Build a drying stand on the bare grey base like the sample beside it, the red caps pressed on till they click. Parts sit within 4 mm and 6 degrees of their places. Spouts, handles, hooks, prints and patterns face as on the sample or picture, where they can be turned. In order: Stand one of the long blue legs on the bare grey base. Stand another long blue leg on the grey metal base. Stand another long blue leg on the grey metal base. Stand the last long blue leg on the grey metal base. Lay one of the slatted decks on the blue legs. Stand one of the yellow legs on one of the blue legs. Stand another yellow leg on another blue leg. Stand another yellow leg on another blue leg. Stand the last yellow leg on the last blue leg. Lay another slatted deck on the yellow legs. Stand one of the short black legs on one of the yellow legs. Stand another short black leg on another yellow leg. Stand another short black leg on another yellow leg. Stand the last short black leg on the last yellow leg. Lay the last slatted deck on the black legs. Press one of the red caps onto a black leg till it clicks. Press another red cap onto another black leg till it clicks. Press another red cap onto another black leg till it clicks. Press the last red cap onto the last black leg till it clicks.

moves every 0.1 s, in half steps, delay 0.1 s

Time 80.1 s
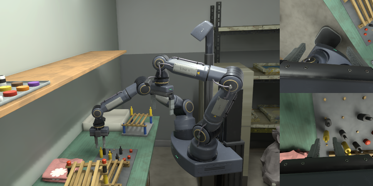C514 R432680635500600500600500491033e502584641 L523598553500600501438500579110e596558532

R502554501
R501538502
R502520501
hold
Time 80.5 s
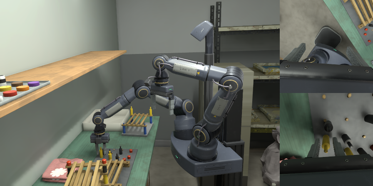C514 R433690635500600500600500491033e499589640 L523598553500600501438500579110e596558532

hold
R501498502500502500467
R501498502
R501498502500500500500
hold
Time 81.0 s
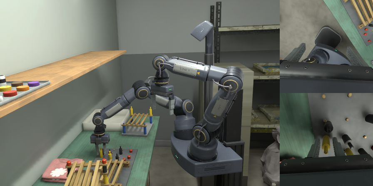C514 R433690635500600500600500490027e499590640 L523598553500600501438500579110e596558532

hold
R502498501
R502496501
R502478501
R503456503
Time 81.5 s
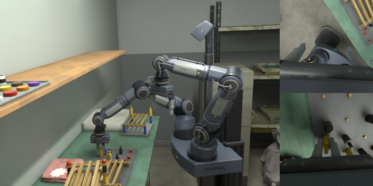C514 R433690635500600500600500490018e499590640 L523598553500600501438500579110e596558532

R506430513
R511414530
R522422558500494500500
R530440585500490500500
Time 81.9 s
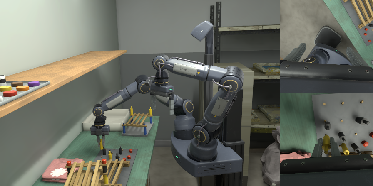C514 R434675639500600500600500491018e503582642 L523598553500600501438500579110e596558532

R536460598499488498500
R536470606499488498500e522460552
R537474610500488500500
R539474607500490500500
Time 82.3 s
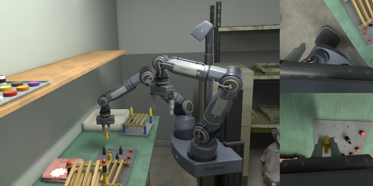C514 R441667660500600499600500500018e509571653 L523598553500600501438500579110e596558532

R539474607502490499500
R539476607502488499500
R538476604500488500500
R538474605500490500500
